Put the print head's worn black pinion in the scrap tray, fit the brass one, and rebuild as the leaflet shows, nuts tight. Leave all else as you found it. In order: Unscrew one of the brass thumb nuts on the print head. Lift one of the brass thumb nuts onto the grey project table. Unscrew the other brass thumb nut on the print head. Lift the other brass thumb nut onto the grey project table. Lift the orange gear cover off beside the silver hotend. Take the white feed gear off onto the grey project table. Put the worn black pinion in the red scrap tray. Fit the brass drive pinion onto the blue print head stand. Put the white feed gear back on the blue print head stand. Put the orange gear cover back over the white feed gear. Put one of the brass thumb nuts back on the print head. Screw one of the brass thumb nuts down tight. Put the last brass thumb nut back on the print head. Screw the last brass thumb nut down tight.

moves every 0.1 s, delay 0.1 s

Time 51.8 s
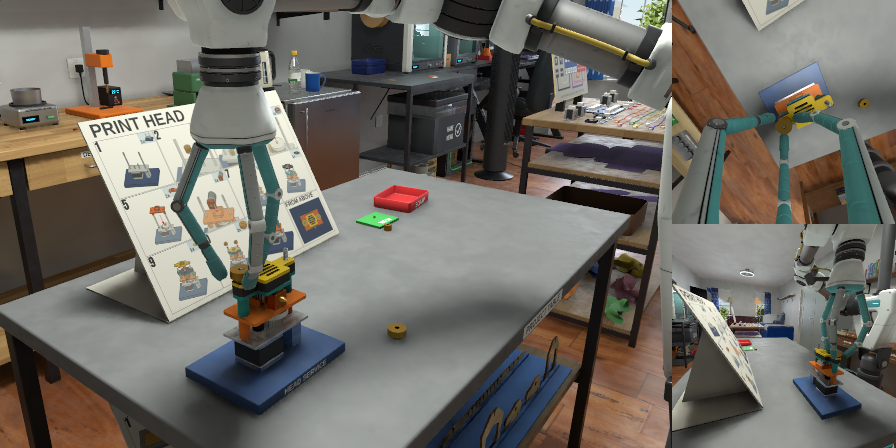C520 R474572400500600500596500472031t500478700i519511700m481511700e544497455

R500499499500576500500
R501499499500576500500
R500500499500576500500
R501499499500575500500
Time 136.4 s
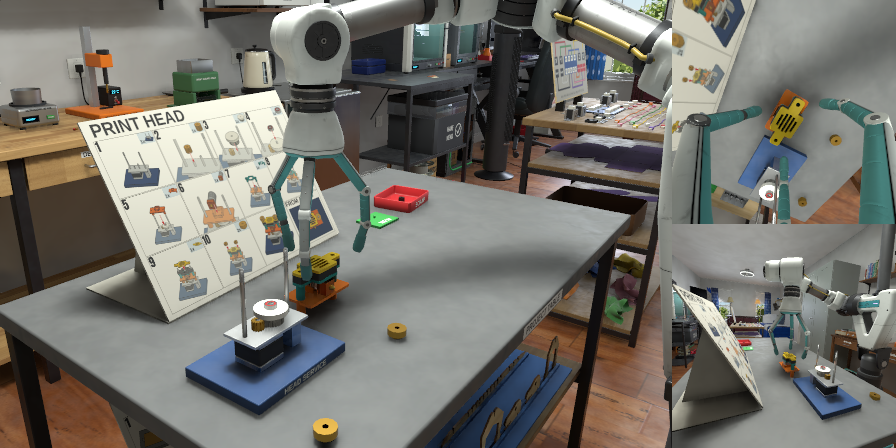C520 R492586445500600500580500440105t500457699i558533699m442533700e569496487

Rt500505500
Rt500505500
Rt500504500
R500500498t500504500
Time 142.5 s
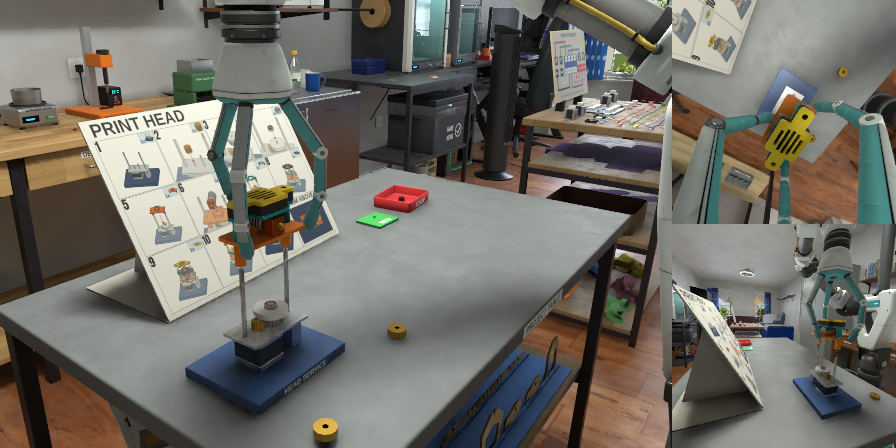C520 R478563408500600500581500441081t500475700i550529700m450530700e552486459

R500503499
R500503499
R501503499
R501502499
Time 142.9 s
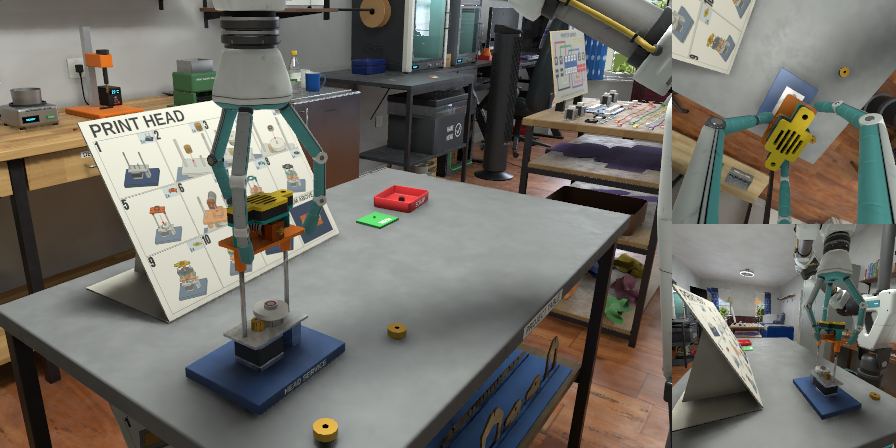C520 R478565408500600500581500441081t500475700i550529700m450530700e551487459

R500501499
R500500499
hold
hold
hold
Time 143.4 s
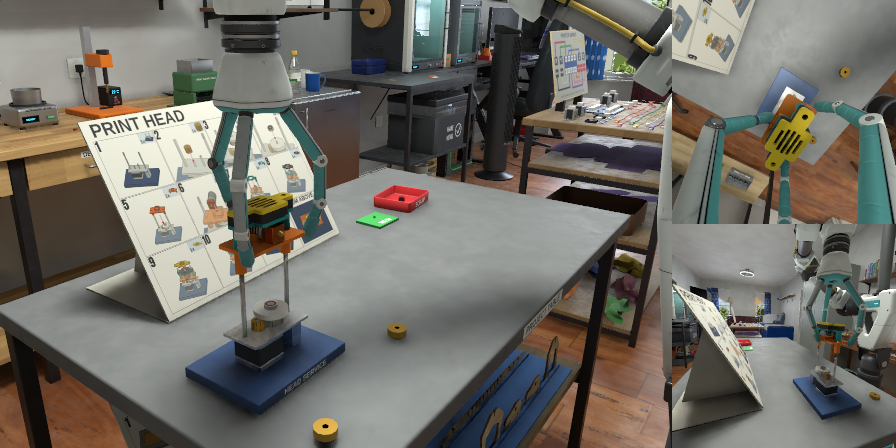C520 R478565408500600500581500441081t500475700i550529700m450530700e551487459

R500500499
R501502499
R501507499
R501512499
R501515499
R501516498
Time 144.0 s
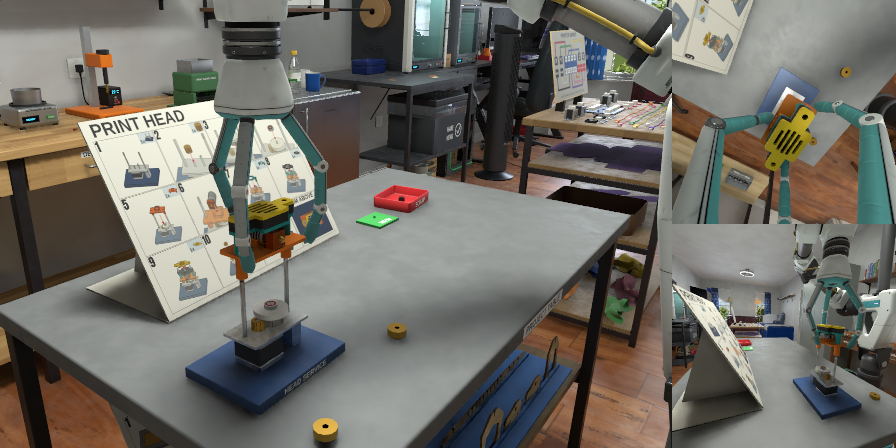C520 R478568408500600500581500441081t500475700i550529700m450530700e551488460

R501512498
R500507498
R500502499
R500500499
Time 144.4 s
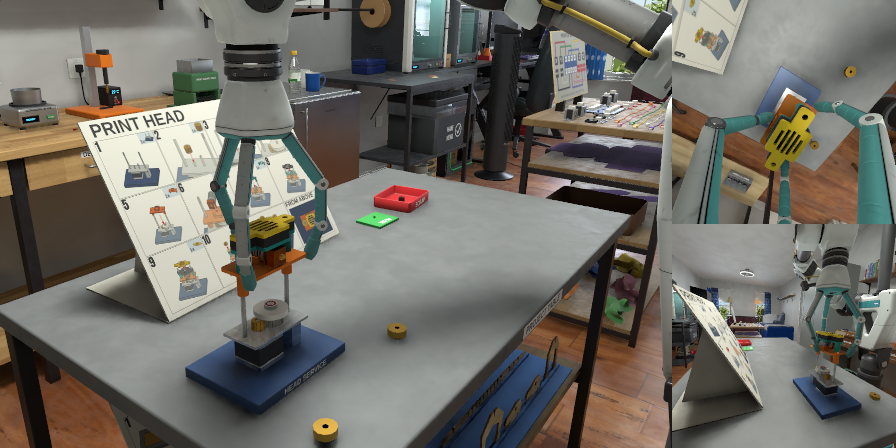C520 R478572408500600500581500441081t500476700i550529700m450530700e550490460

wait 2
R501500499
R501502499
R501508499
R500514499
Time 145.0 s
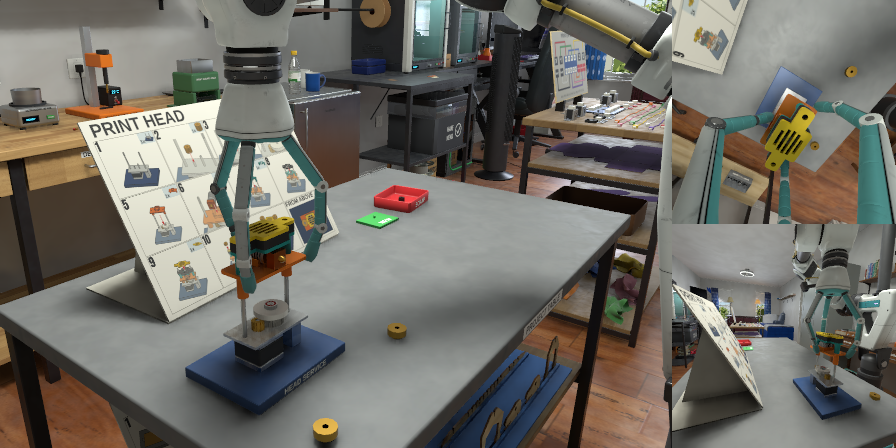C520 R478573408500600500581500441081t500476700i550529700m450530700e550490460

R500521499
R500525499
R500524499
R500521499
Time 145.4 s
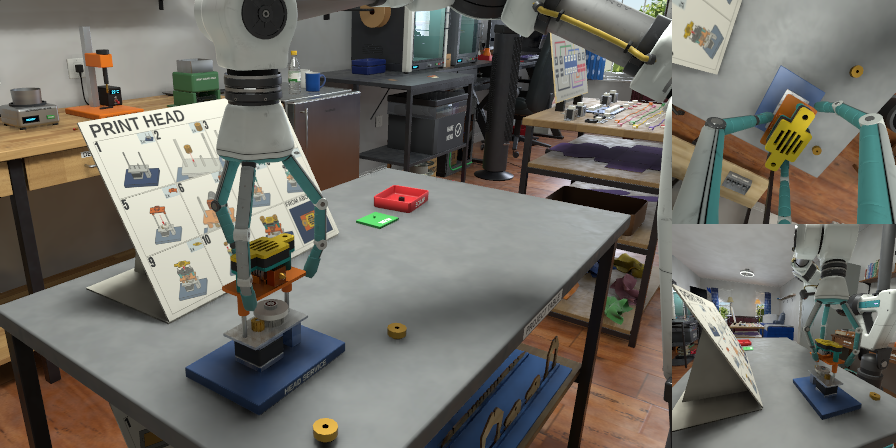C520 R478581408500600500581500441081t500476700i550529700m450530700e549494461

R500515499
R500509499
hold
hold
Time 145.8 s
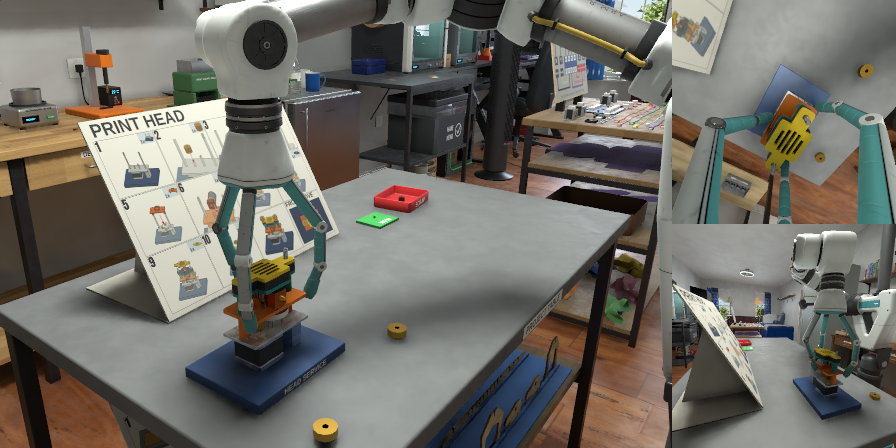C520 R478586408500600500581500441081t500476700i550529700m450531700e548496461

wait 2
Rt500504500i495497500m505497500
Rt500501500i498499500m502499500
R500500499500499500500t500499500i501500500m499500500
R500499499t500499499i501501500m499501500
R501496499t500498500i502501500m498501500
R501491499t500497500i502501500m498501500
